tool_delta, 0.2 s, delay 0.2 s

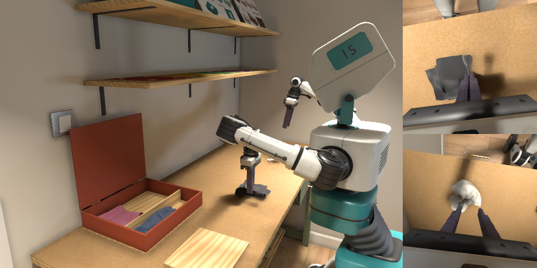R 499 375 1673, -15 98 9, -50 0 -87, 50. L 216 567 1196, 1 100 0, -50 0 -86, 3. Base. Camera 596, 0 25 97, 100 1 0

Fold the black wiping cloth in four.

R500500500 L500503499500500499513 B500500500
